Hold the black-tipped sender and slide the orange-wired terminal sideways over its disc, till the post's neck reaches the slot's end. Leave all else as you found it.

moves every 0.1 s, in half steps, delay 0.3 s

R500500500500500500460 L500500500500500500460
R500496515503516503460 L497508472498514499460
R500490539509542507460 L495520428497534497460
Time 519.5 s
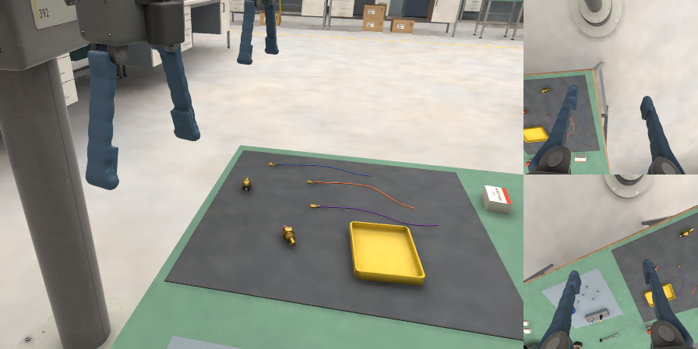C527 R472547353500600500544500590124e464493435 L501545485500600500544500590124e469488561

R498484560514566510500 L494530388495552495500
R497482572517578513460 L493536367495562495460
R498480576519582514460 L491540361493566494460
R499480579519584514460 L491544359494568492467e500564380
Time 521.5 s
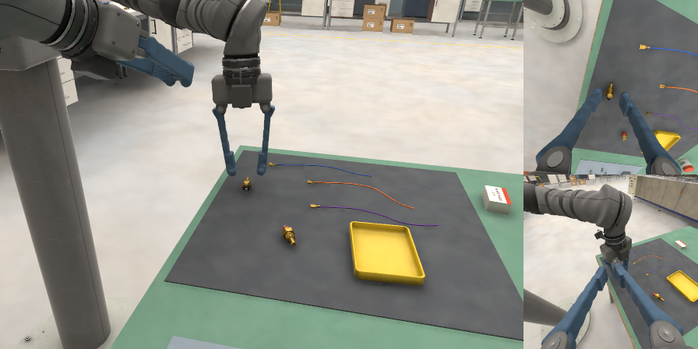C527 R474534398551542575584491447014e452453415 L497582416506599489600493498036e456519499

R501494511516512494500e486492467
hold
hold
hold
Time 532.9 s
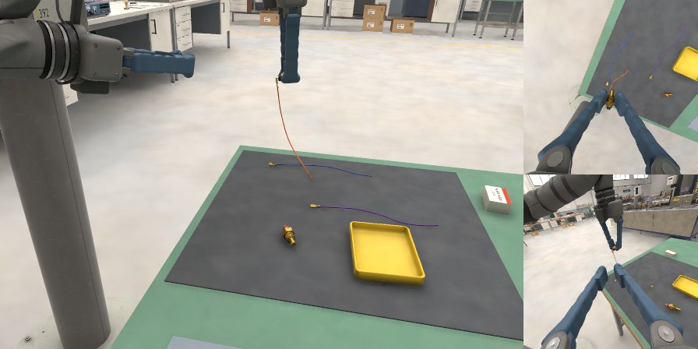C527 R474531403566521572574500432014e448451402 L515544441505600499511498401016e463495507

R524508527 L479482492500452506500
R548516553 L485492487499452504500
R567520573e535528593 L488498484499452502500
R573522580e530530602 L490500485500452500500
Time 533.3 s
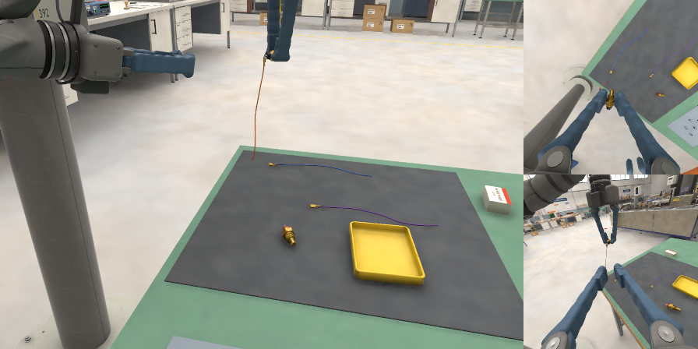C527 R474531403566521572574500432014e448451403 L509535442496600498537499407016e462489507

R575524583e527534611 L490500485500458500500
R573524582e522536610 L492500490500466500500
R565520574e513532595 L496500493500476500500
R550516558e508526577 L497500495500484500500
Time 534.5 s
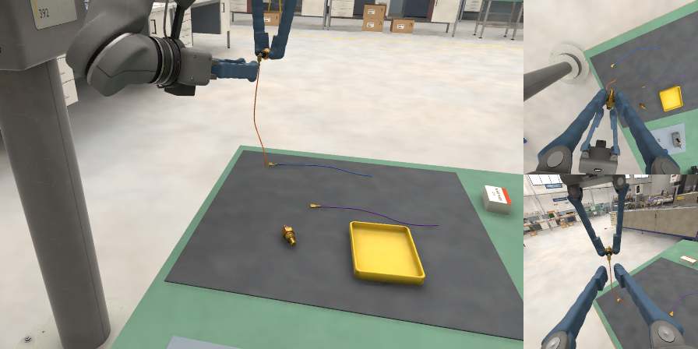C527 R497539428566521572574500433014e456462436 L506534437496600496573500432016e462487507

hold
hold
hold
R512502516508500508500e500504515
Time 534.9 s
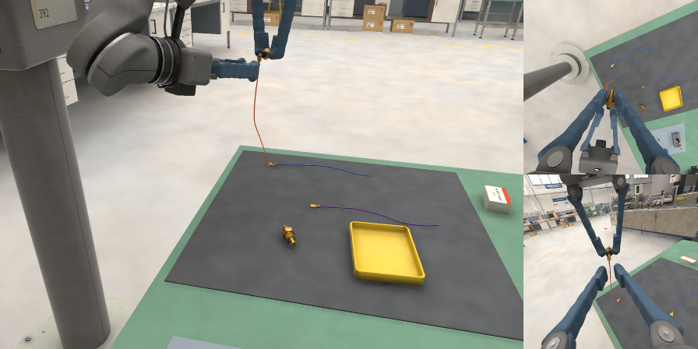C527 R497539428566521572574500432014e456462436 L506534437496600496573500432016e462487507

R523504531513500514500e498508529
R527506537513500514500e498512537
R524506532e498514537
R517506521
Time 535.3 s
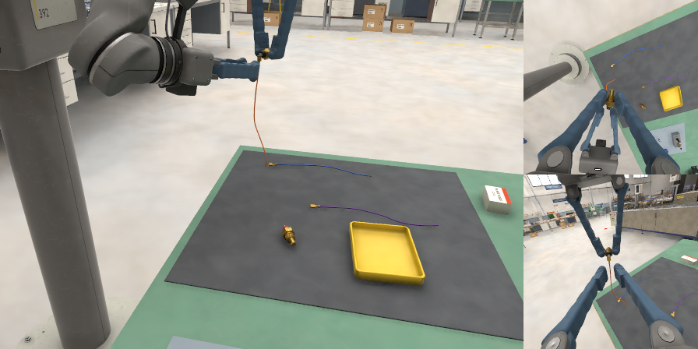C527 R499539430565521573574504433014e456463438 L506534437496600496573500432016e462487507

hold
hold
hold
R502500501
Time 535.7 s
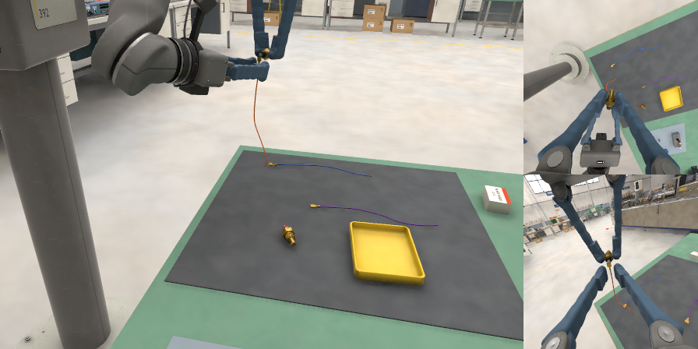C527 R502540434565521573573509433014e456464442 L506534437496600496573500432016e462487507

R502500501500500500486
hold
R500500500
hold
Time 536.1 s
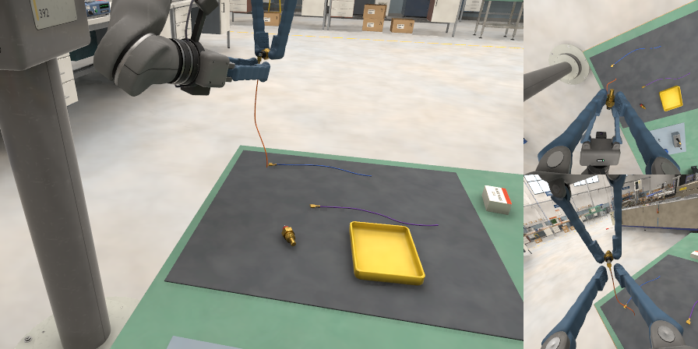C527 R502540435565521573573509433014e456465443 L506534437496600496573500432016e462487507

hold
hold
hold
hold
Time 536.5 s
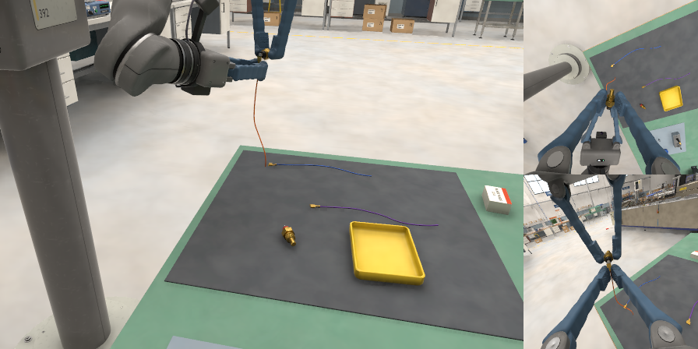C527 R502540435565521573573509433002e456465443 L506534437496600496573500432016e462487507

R500498500
R500496500499500498500
R503496497487500486500e496490499
R506496493474500472500e493480488
R511498491456500455500e494476486
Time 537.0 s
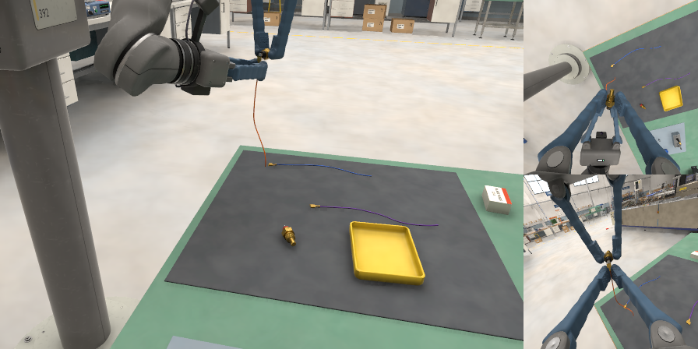C527 R502540435565521573573509433002e456465443 L506534437496600496573500432016e462487507

R514496487444500439500e493480488
R516492486436500430500e494484490
R514490485432500425500
R514486485430500423500e498494491
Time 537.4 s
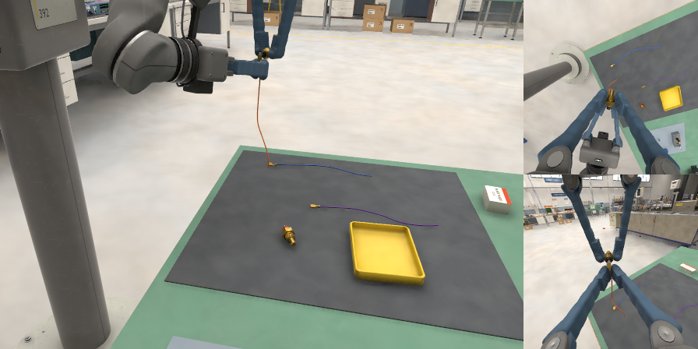C527 R503539434568521570573486433002e455463442 L506534437496600496573500432016e462487507

R512484487430500423500e502506499
R511482489430500423500e507516506
R508482492432500425500e508520510
R507482496436500430500e508522508
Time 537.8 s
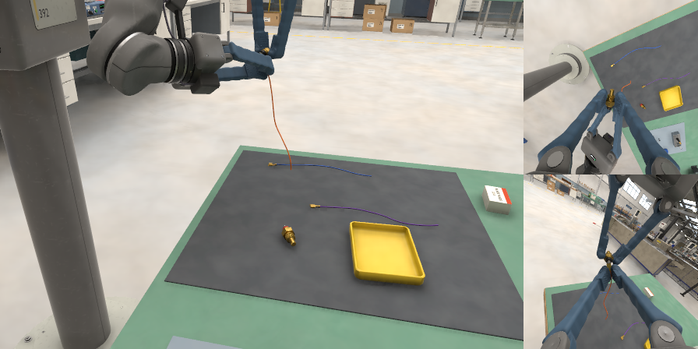C527 R506537431577515562552430452002e455461440 L506534437496600496573500432016e462487507

R505484497443500436500e507520506
R502486499454502448500e507518504
R500488500464502459500e506514502
R499494502478500475500e503508503
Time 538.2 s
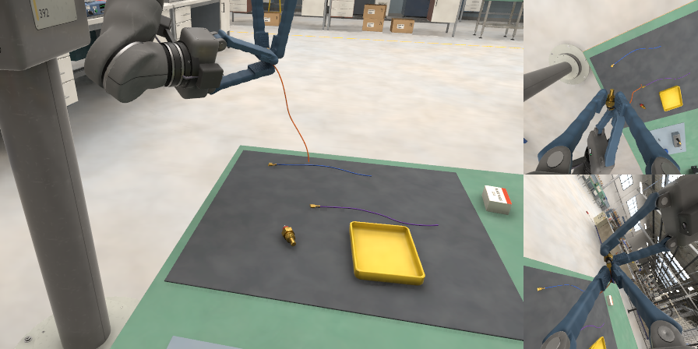C527 R507535430581507559522405480002e456463441 L506534438496600496573500432016e462487507

R496496505e500506506
R494498507e500504508
R491500510498500499500
R491502510
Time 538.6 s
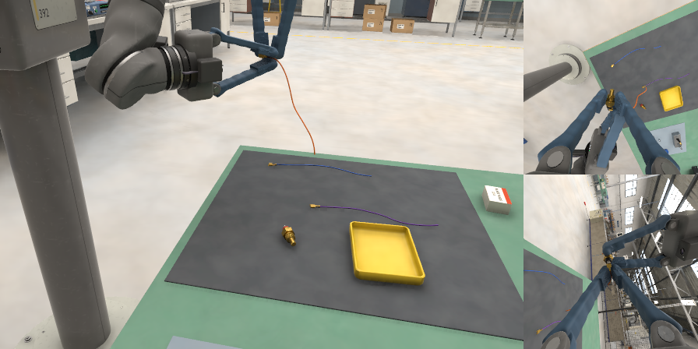C527 R508533430582500558501400499002e457466442 L506534438496600496573500432016e462487507

R490502512
Re499500504
hold
hold
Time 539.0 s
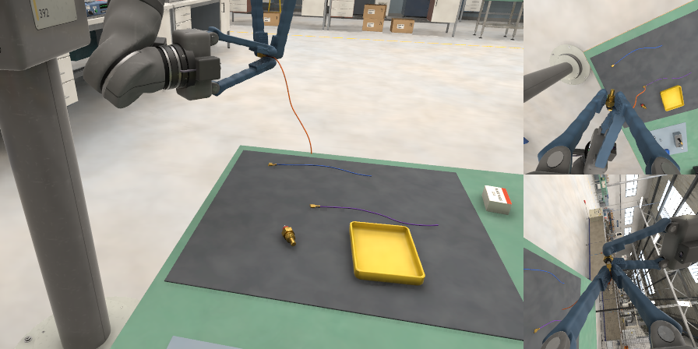C527 R507533430582500557500400500002e457467444 L506534438496600496573501431016e462487507

hold
hold
hold
hold
R493502511 L506500493
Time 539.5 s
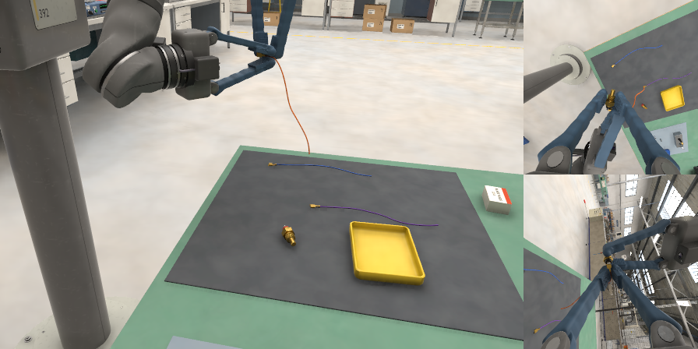C527 R507533431582500557499400500002e457467445 L506534438495600496573501431016e462487508

hold
R492504512 L508498492
Re499500504
R492504512 L508498494
R492504512
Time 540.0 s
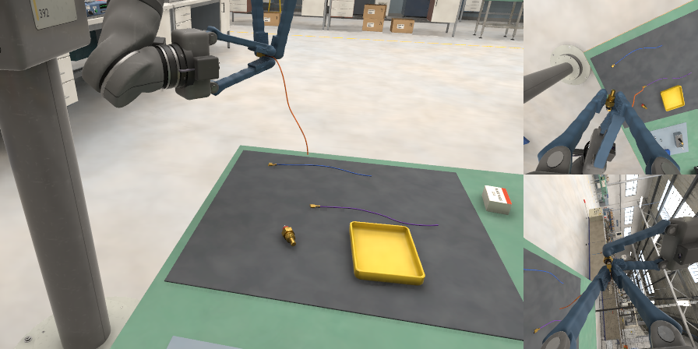C527 R507533431582500557499400500003e457467445 L506534438495600496572501431016e462487507

hold
hold
L504500493
hold
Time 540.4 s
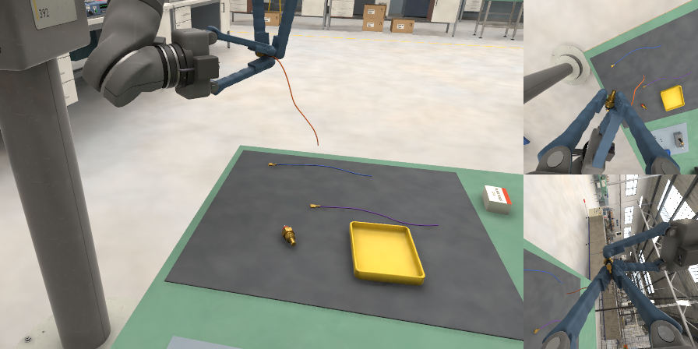C527 R507533431583500556499400501001e456467446 L506534438495600497572501431017e461487506

hold
hold
hold
hold
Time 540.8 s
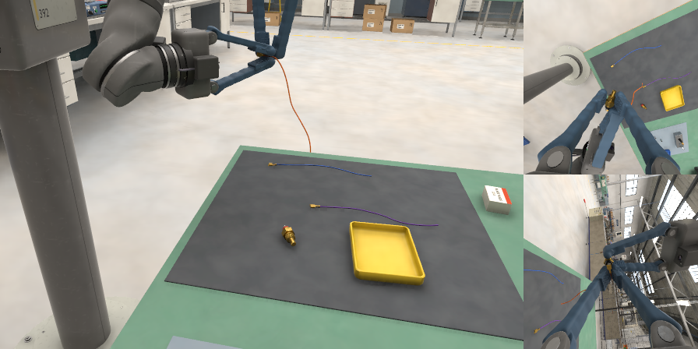C527 R507533431583500556499400501001e456467446 L506534437495600497572501431017e461487506

hold
hold
hold
hold
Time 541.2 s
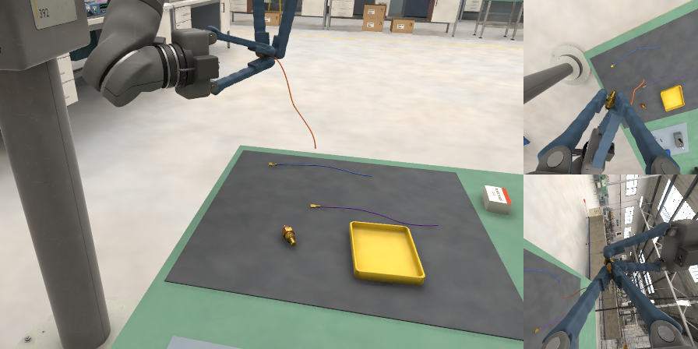C527 R507533431583500556499400501001e456467446 L506534437495600497572501431017e461487506

hold
hold
hold
R493504511 L501500496
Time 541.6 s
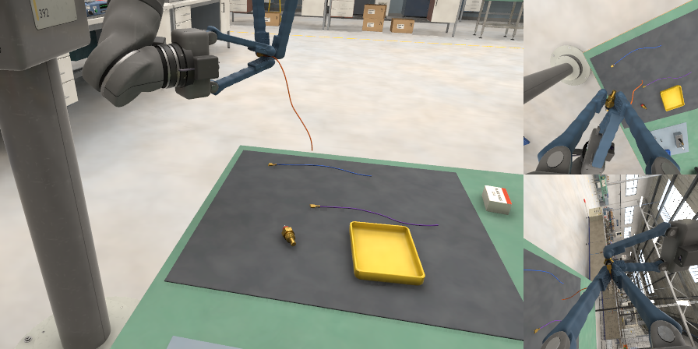C527 R507533431583500556499400501001e456467446 L506534437495600497572501431017e461487506

R493502509 L501500498
R497502503 L498500499
R500502500502496501510 Le504494509
R501502498502498501508
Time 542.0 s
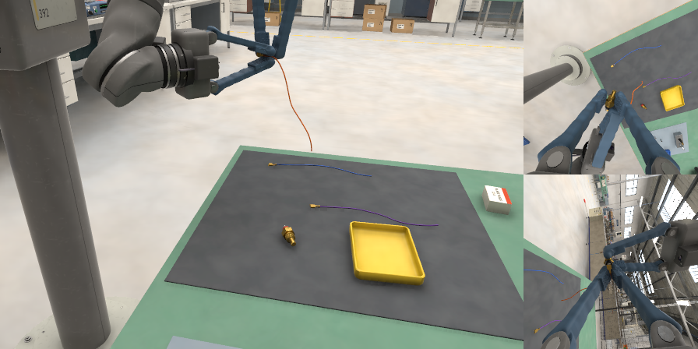C527 R506533431582500557500400501001e456467446 L506534438496600497572501431017e462487506

hold
hold
hold
hold
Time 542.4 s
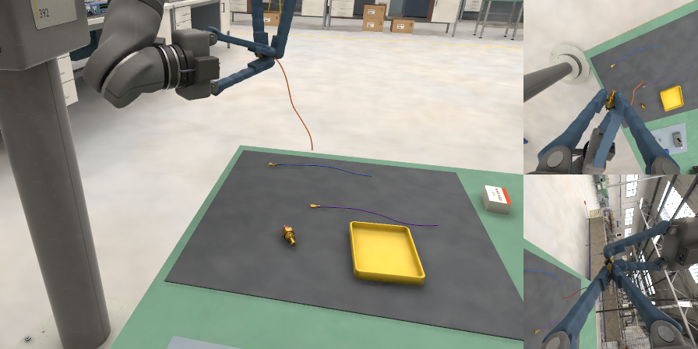C527 R506533431582500557500400500005e457467444 L506534438496600496573500432016e462486507

hold
R502500494e499494487
R503500488e501490480
R506500487e502490478
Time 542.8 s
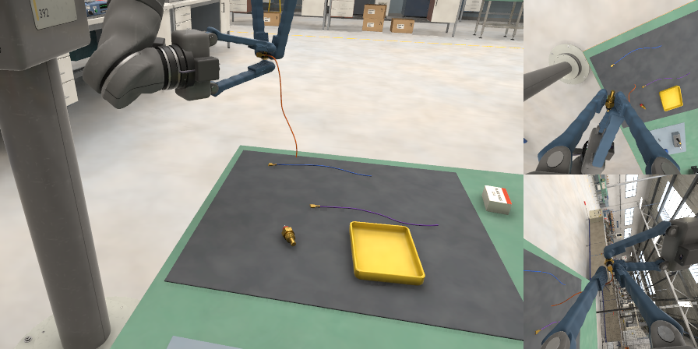C527 R506533431582500558500400500014e457467444 L506534437496600496573500432016e462486507

R505498489
hold
R501500496
hold
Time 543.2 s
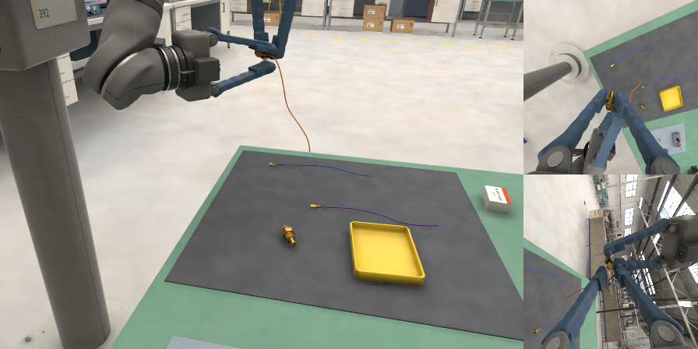C527 R507533430582500558500400500014e457466442 L506534437496600496573500432016e462486507

hold
hold
hold
hold
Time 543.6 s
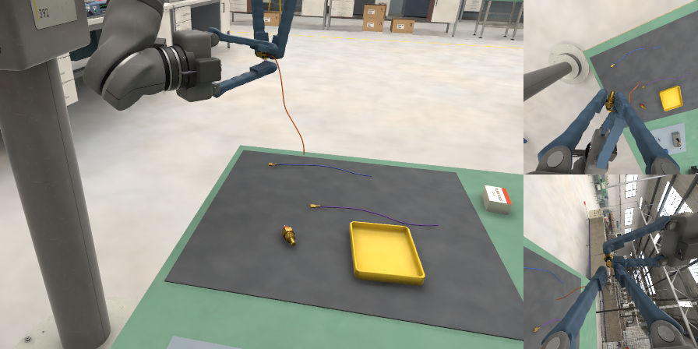C527 R507533429582500558500400500014e457466440 L506534437496600496573500432016e462486507

hold
hold
hold
hold
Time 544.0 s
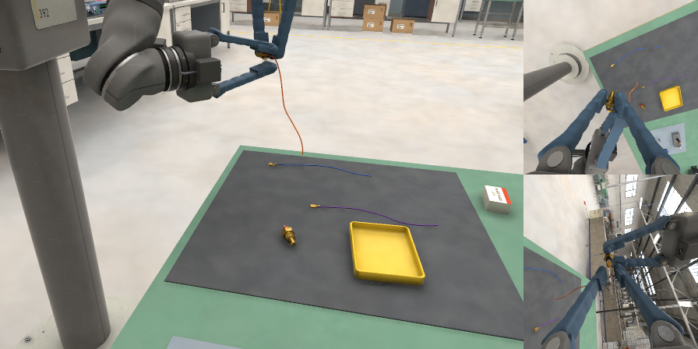C527 R507533429582500558500400500014e457466440 L506534437496600496573500432016e462486507

hold
R498498501
R497498503500500500486
hold
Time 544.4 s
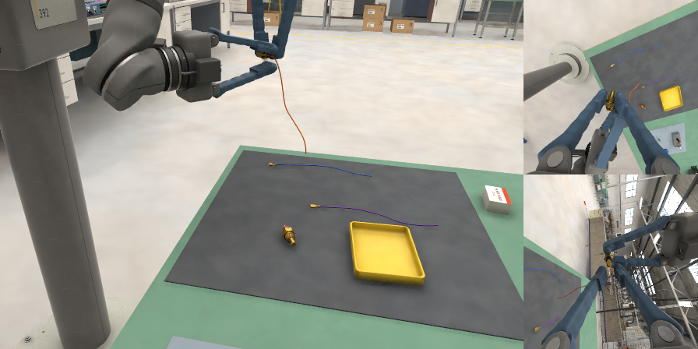C527 R507533429582500558500400500014e457466440 L506534437496600496573500432016e462486507

R498500501
hold
hold
hold
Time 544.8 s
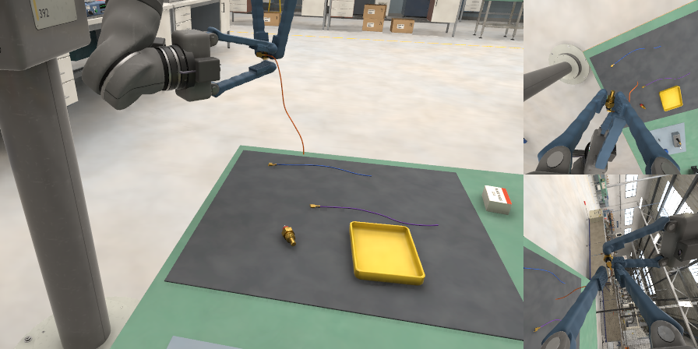C527 R507533429582500558500400500014e457465441 L506534437496600496573500432016e462486507

hold
hold
R497500503e500504508
R494500507e499506512
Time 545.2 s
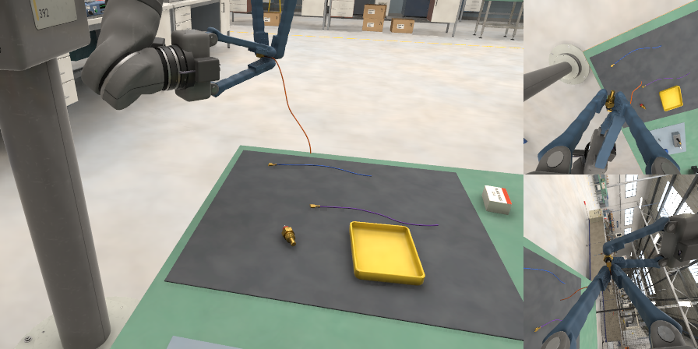C527 R507533429582500558500400500002e457465440 L506534437496600496573500432016e462486507

R492502508e500506515
R491502510e499504512
R491502510e498502508 L502500499
R491502510 L505500497
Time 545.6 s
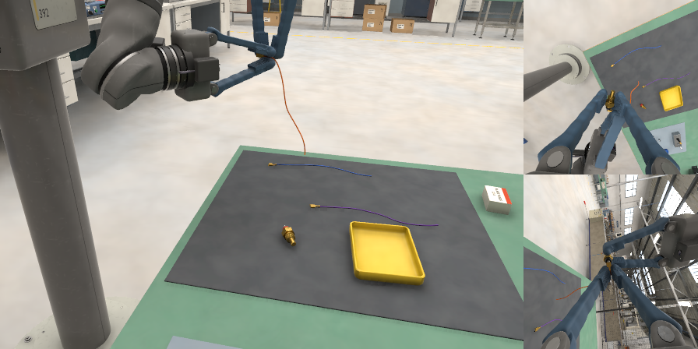C527 R506533429582500557500400500002e457466442 L506534438496600496573500432016e462486507

hold
hold
hold
hold
